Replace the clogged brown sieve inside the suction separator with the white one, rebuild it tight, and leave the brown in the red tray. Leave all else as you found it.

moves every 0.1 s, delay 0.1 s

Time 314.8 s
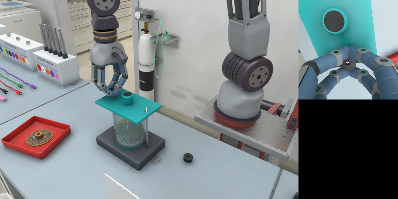C533 R473583397500600500416500446000t519498644i518503645m482505645r482496646e555483425

R501499499500558500500
R501499499500558500500
R501499499500558501500
R501499499500558501500
R501499499500558501500
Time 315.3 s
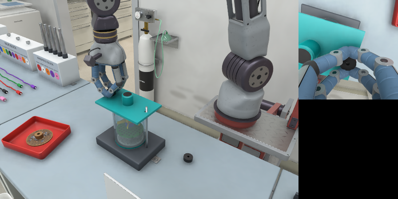C533 R473583397500600500411500546000t519498644i518504645m482506645r482496645e555483425

R500499499499558500500
R500499499499557500500
R500499499500557501500
R500499498500558501500
R500499498500558501500
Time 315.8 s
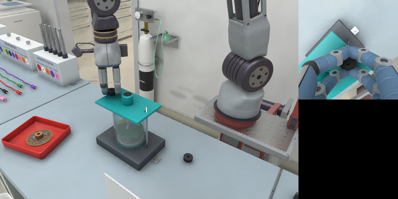C533 R473583397500600500495500600000t519498644i518504645m482506645r482496645e555483425

R500499499500558500500t499515491i500472482
R500499499500558500500t499509495i500481489m500480489r500520488
R500499499500555501500t499497500i500498497m500496497r500503497
R500499499500538501500t499488503i500510501m500508501r500490501
Rt499486503i500513502m500509501r500488501
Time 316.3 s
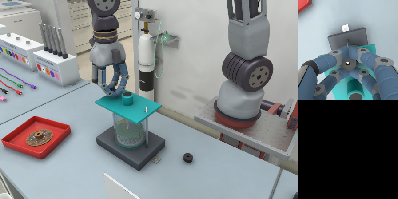C533 R473583397500600500582500558000t519496644i518504645m482507645r482495645e555483425

R500499499500484500500t500487503i500514503r500488502
R500500499500458500500t500495501i500511502r500493501
R500500500500445500500t501500500i500503500r500498500
R500500500500442499500t500502500i500499500r500501500
R500500500500442499500i500497500
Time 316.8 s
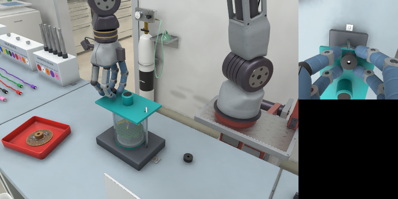C533 R473582397500600500541500591019t519483647i518518647m482515646r482483647e555483425

R500500500500442500500
R500500500500442500500
R500500500500442500500
R500500500500443499500
R500500500500443499500
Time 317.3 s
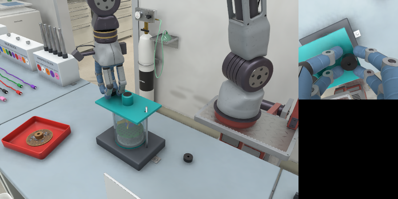C533 R473583397500600500442500581016t518484647i518516647m482515647r482484647e555483424

R500501500500442500500
R500500500500442500500
R500499500500442500500
R499500500500442499500
R500500500500443499500
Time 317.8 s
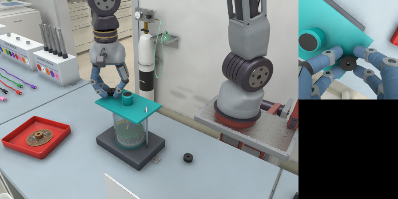C533 R473582396500600500400500490016t518484647i518516647m482515647r482484647e555483425

R500501500500443499500
R501500500500442500500
R500500500500442500500
R500499500500442500500
R500500500500442499500
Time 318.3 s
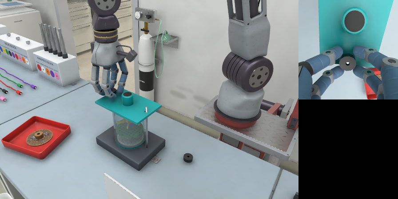C533 R473583396500600500458500409016t518484647i518516647m482515647r482484647e555483425

R500500500500442499500
R500500500500443500500
R500500500500443500500
R500500500500442500500
R500501500500442500500
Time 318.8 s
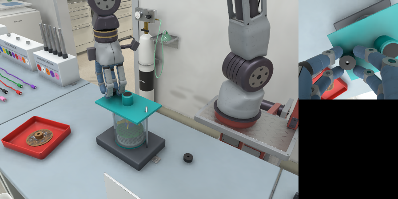C533 R473583397500600500557500418016t518484647i518516647m482515647r482484647e555483425

R500500500500442500500
R500500500500442500500
R500500500500446500500t500503500i500497500m500498500r500502500
R500500500501462500500t500506500i500494500m500495500r500505500
R500500500501480500500t500506500i500494500r500505500
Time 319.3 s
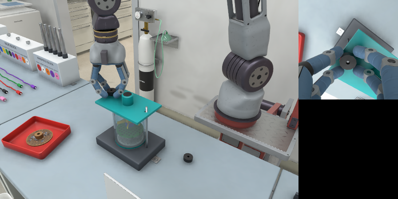C533 R473583397500600500600500504013t518486647i518515647m482515647r482485647e555483425

R500500500500493500500t500506500i500494500m500495500r500505500
Rt500501499i500493499m500495500r500505500
R500500500i500498499m500495500r500505500
Rm500495500r500505500
R500500500500504500500t500508498i500490496m500493497r500507497
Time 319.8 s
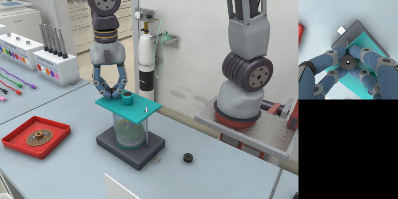C533 R473583397500600500599500514005t519489647i518510648m482508647r482492647e555483425

R500500500500523500500t500515494i500480491m500485492r500516491
R500500500500544500500t500518492i500475487m500479487r500522487
R500499499500555500500t500515492i500476486m500479487r500522487
R499499499500557501500t499515492i500476485m500475485r500525485
R499499499500558501500t499516491i500474483m500473483r500528483
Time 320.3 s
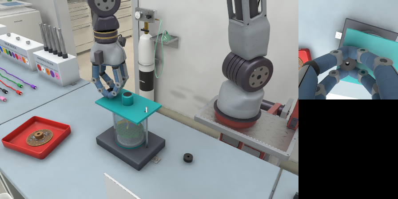C533 R474583397500600500589500454000t520497644i518503645m482505645r482495646e555483425

R499498500500558500500t499517490i500472482m500474484r500527483
R499498500500558500500r500527482
R500498500500558501500
R500498500500558501500
R500499500500558500500m500474483r500528482
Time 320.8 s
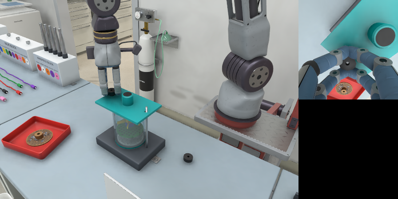C533 R473583397500600500504500400000t520497645i518503645m482503644r482496645e555483424

R500499500500558500500
R501499500500558501500
R501499500500557501500
R501499500500557500500
R501499499500558500500t499518490
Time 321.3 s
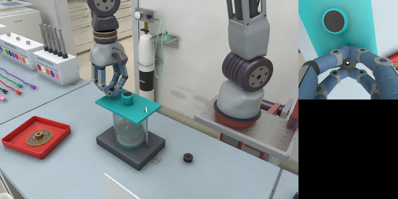C533 R473583397500600500416500446000t520497644i518503645m482503644r482497645e555483424

R501499499500558501500
R501499499500558501500
R501499499500558501500i500471481
R500499499500558500500
R500499499500558500500
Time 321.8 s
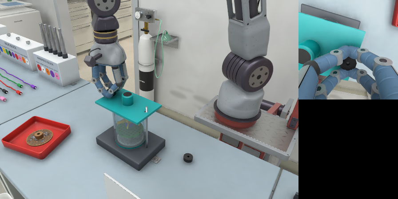C533 R473583397500600500411500546000t520497645i518504646m482503644r482497645e555483425

R500499498500558501500
R500499498500558501500
R500499498500558500500
R500499499500558500500m500473483
R500499499500557501500
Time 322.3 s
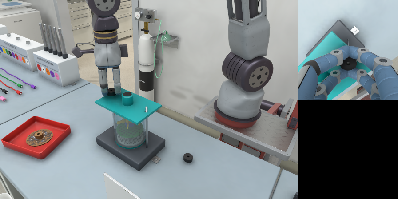C533 R473583397500600500496500600000t520498644i518504646m482503644r482497645e555483424

R500499499500557501500m500474483
R500499499500558500500t499510494i500479487m500482489r500519489
R500499499500555500500t499497499i500497496m500499498r500501497
R500499499500538500500t499488502i500510500m500511502r500489501
Rt499486502i500514501m500513502r500487502
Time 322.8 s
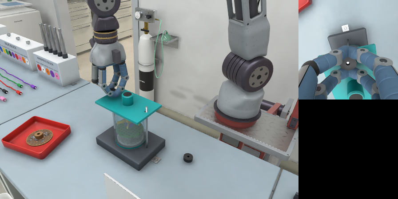C533 R473583397500600500581500558000t520496644i518503645m482504644r482497644e555483424

R500498499500484500500t498487503i500514502m500513503r500486503
R500500499500458500500t499495501i500511501m500507501r500492501
R500500500500445500500t499500500i500503500m500502500r500498500
R500500500500442499500t500502500i500499500m500499500
R500500500500442499500i500497500
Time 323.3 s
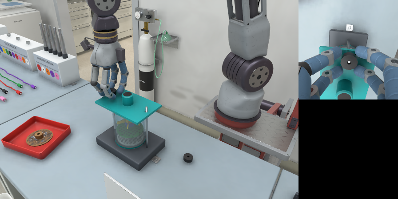C533 R473583396500600500541500591019t518483647i518519646m482517647r482483647e555483424

R500501500500443500500r500501500
R500500501500443500500
R500500500500442500500
R500500500500442499500
R500500500500442499500
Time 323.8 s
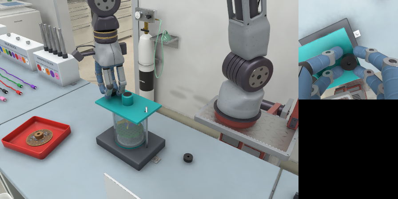C533 R473583397500600500442500581016t518484647i518516646m482515647r482484646e555483424

R500500500500442499500
R500500500500442500500
R500500500500443500500
R500500500500443499500
R500500500500442499500
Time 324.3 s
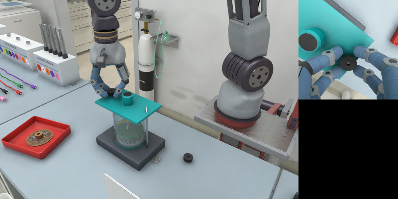C533 R473583397500600500400500491016t518484647i518516646m482515647r482484646e555483424

R500500500500442500500
R500500500500442500500
R500500500500442499500
R500500500500442499500
R500500500500443500500
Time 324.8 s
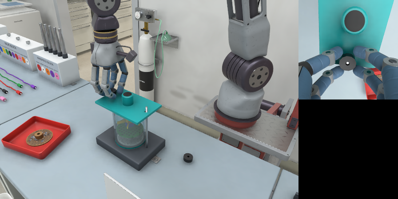C533 R473583397500600500458500409016t518484647i518516646m482515647r482484646e555483424

R500500500500443500500
R500500500500442499500
R500500500500442499500
R500500500500442500500
R500500500500442500500
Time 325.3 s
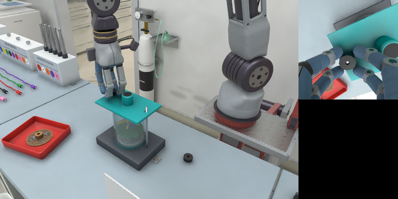C533 R473583397500600500558500418016t518484647i518516646m482515647r482484646e555483424

R500500500500443500500
R500500500500443500500
R500500500500446500500t500502500i500499500m500498500r500501500
R500500500500462500500t500506500i500496500m500495500r500505500
R500500500500480500500m500495500
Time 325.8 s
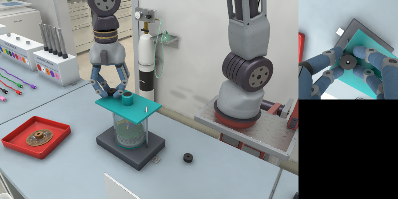C533 R473583397500600500600500504014t518486647i518515646m482515647r482485646e555483425

R500500500500492500500t500506500i500496500m500494500r500505500
Rt500500499i500496500m500494499r500505500
Ri500496500m500494500r500505500
Ri500495500r500505500
R500500500500504500500t500505499i500495498m500495498r500505498
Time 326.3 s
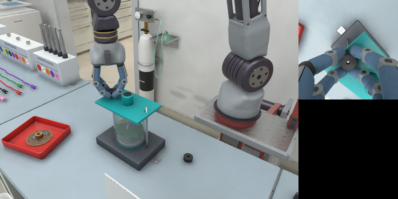C533 R473583397500600500599500515006t518488647i518511647m482507647r482492647e555483425

R500500500500524500500t500514495i500484492m500484491r500516491
R500500500500545500500t500521490i500474485m500474483r500527484
R500500500500555500500t500519489i500474484m500474483r500526483
R499499499500557501500t500518490i500474484m500471481r500529482
R499498499500558501500m500473483
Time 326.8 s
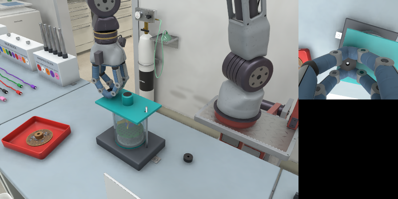C533 R473583397500600500588500453000t519497643i518503643m482502644r482496645e555483425

R499498500500558500500
R499498500500558500500
R500498500500558500500
R500498500500558501500r500528482
R500499500500557500500
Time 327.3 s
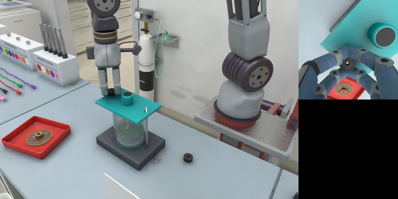C533 R473583397500600500504500400000t520497644i518503644m482502645r482496645e555483424

R500499500500557500500
R501499500500558500500
R501499500500558501500
R501499500500558501500
R501499500500558500500i500475484
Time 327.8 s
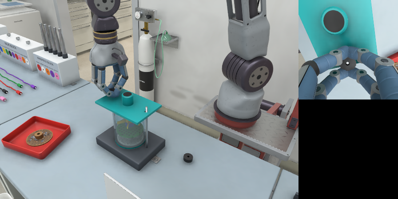C533 R473583397500600500416500446000t520497644i518503644m482503645r482497645e555483424

R501499499500558500500m500472482
R501499499500558500500
R501499499500558501500
R501499499500558501500t499517490
R500499499500557501500
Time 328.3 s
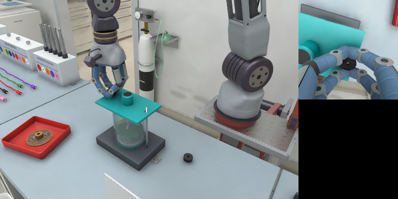C533 R473583397500600500411500546000t520497644i518503644m482503645r482498644e555483424

R500499499500557500500
R500499498499558500500m500471481
R500499498500558501500
R500499499500558501500
R500499499500558501500
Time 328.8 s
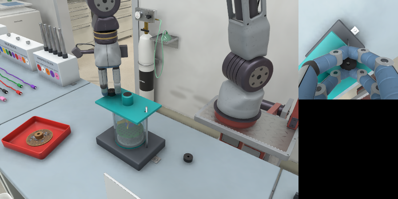C533 R473583397500600500495500600000t520497644i518503644m482504646r482498644e555483424

R500499499500558501500i500475484r500526483
R500499499500558500500t499510494i500483490m500480487r500518489
R500499499500554500500t499497499i500499498m500497496r500501498
R500499499500538501500t499488502i500511502m500510501r500488502
Rt499487503i500514503m500512502r500486502
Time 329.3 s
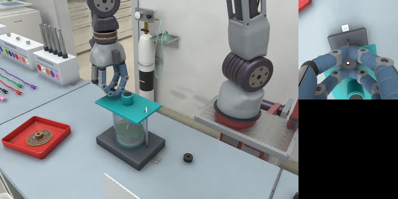C533 R473583397500600500581499558000t520496644i518503644m482504644r482498644e555483424

R500498499500485500500t499488503i500515503m500513502r500485502
R500500499500458499500t499496501i500511502m500507501r500492501
R500500500500445499500i500503500m500502500r500498500
R500500500500443500500t500501500i500498500r500501500
R500500500500443500500t500501500m500499500
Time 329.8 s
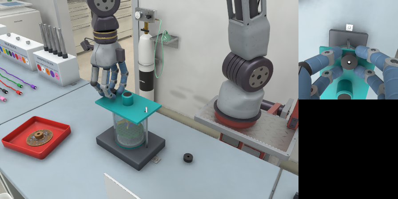C533 R473583396500600500542500591019t518483647i518519647m482517646r482483646e555483424

R500500500500443499500
R500500500500443499500
R500500501500443500500
R500500500500443500500
R500500500500443499500
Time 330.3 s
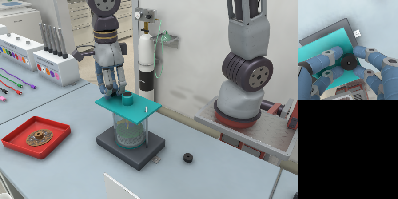C533 R473583397500600500444500583016t518484647i518516647m482516646r482484646e555483424

R500501500500443499500
R500500500500443500500
R500500500500443500500
R500500500500443499500
R500500500500443499500
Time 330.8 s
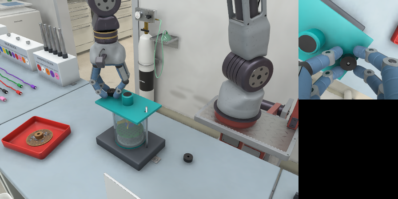C533 R473583397500600500400500494016t518484647i518516647m482516646r482484646e555483424

R500500500500443500500
R500500500500443500500
R500500500500443499500
R500500500500443499500
R500500500500443500500
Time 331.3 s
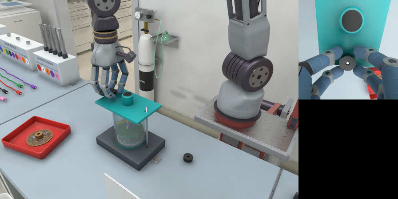C533 R473583397500600500454500411016t518484647i518516647m482516646r482484646e555483424

R500500500500443500500
R500500500500443500500
R500500500500443499500
R500500500500443499500
R500500500500443500500
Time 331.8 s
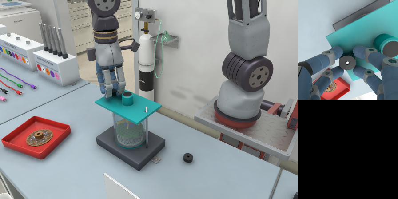C533 R473583397500600500553500415016t518484647i518516647m482516646r482484646e555483424

R500500500500447500500t500502500i500498500m500499500
R500500500500466500500t500505500i500495500m500495500r500504500
Rt500505500i500495500
R500500500500498500500t500505500i500495500m500495500r500504500
R500500500t500505500i500495500m500495500r500504500
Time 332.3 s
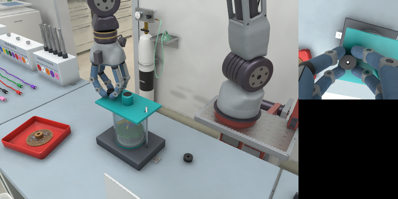C533 R473583397500600500592500461008t518489647i518512647m482512647r482487646e555483424

Rt500500499i500499500m500495500r500504501
Rt500499499m500495500r500504500
R500500500500504500500m500496500r500505500
R500500500500523500500t500501500i500497499m500499499r500502499
R500500500500544500500t500508497i500487495m500490495r500510495
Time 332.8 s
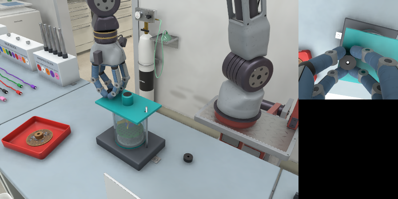C533 R473583397500600500590500456006t518489646i518511647m482507647r482492647e555483424

R500500500500554501500t500514494i500480490m500481489r500518490
R500500500500556501500t500517492i500476487m500476486r500523487
R500499500500557500500t500514493i500481490m500479488r500520489
R500499500500557500500t500515492i500480488m500476486r500522487
R500499500500557500500t500517491i500477486m500474484r500525485
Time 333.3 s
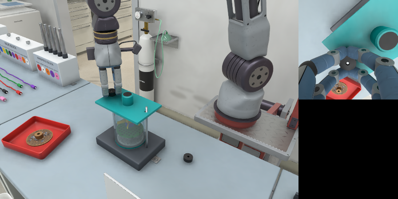C533 R473583397500600500513500401000t519493645i518504644m482505646r482495645e555483424

R500499500500557500500t500497501i500501502m500502501r500500501
R500499500500558500500t500502499i500497499m500495498r500504498
R500499500500558501500t500510495i500485492m500482491r500516492
R501500500500557501500t499520489i500474483m500471482r500527483
R501499499500557500500t499520489i500473483m500470481r500529482
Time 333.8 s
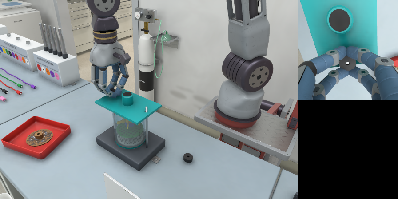C533 R473583397500600500421500438000t519492645i518504645m482506646r482494645e555483424

R501499499500557500500
R500499499500557500500m500470481
R500499499500557501500
R500499499500557501500
R501499499500557501500
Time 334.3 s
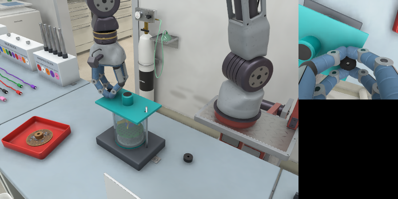C533 R473583397500600500406500535000t519493645i518503644m482506646r482496645e555483424

R500499499500557500500t500519489
R500499499500557500500
R500499499500557501500
R500499499500557501500
R500499499500557501500
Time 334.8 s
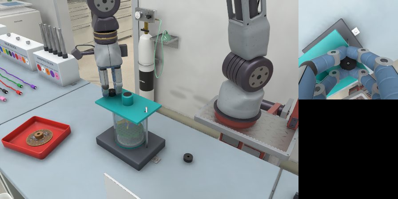C533 R473583397500600500482500598000t519493645i518503645m482506646r482496645e555483424

R500499499500557501500
R500499499500557501500
R500499499500557500500
R500499499500554500500
R500499499500535501500
